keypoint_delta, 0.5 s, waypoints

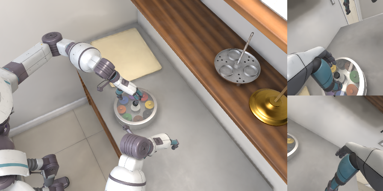R 62 1081 403, 0 100 0, 92 0 40, 119, tips 21 -14 152, 30 130 154, 6 130 155. L -87 1173 734, 0 100 3, -98 0 20, 69, tips 21 -13 153, 30 -102 155, 6 -103 155. Base. Camera 1353, 0 84 54, 100 0 0

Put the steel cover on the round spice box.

R500500500500500500500500500 L456470476494499501503499499t500500500i500499500m500499500 B500500500
